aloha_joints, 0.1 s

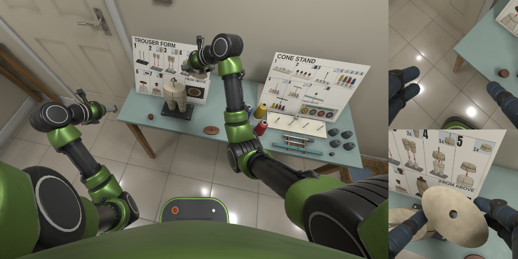R joints -15 29 104 37 -95 99, 666 -7 1052, 54 8 -84, 17 -99 1, 60, tips 0 -39 145, 12 33 147, -12 44 147. L joints 34 0 134 46 -105 94, 471 379 990, 45 22 -87, 43 -91 -1, 82, tips 0 50 145, 12 -49 146, -12 -49 147. Torso joints 609. Base. Camera 97 1 1595, 46 0 -89, 1 -100 0
[0.589, 0.001, 2.335, 0.794, -1.833, 1.646, 0.65, 0.000, 0.050, 0.145, 0.012, -0.049, 0.146, -0.012, -0.049, 0.147, -0.257, 0.498, 1.810, 0.642, -1.656, 1.722, 0.48, 0.000, -0.039, 0.145, 0.012, 0.033, 0.147, -0.012, 0.044, 0.147, 0.609, 0.000, 0.000, 0.000]

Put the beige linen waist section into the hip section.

[0.589, 0.001, 2.335, 0.795, -1.833, 1.645, 0.65, 0.000, 0.050, 0.145, 0.012, -0.049, 0.146, -0.012, -0.049, 0.147, -0.339, 0.571, 1.751, 0.732, -1.727, 1.657, 0.36, 0.000, -0.030, 0.144, 0.012, 0.025, 0.146, -0.012, 0.038, 0.146, 0.609, 0.000, 0.000, 0.000]
